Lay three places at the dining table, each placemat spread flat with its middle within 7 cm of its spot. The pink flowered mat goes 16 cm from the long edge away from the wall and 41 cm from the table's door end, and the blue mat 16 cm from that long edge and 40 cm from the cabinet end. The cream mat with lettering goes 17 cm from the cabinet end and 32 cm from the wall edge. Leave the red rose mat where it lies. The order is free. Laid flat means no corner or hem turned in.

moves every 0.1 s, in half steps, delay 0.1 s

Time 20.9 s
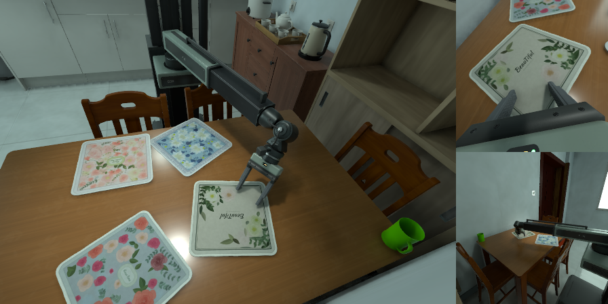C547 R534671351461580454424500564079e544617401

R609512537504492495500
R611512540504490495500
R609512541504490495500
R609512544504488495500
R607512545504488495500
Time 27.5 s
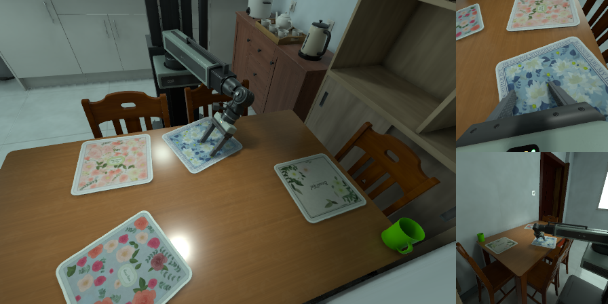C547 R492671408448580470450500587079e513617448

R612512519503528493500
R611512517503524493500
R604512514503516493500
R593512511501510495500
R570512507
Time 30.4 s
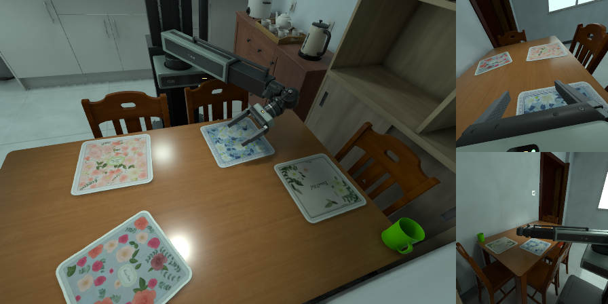C547 R519647407420545460455500589110e553617450

done
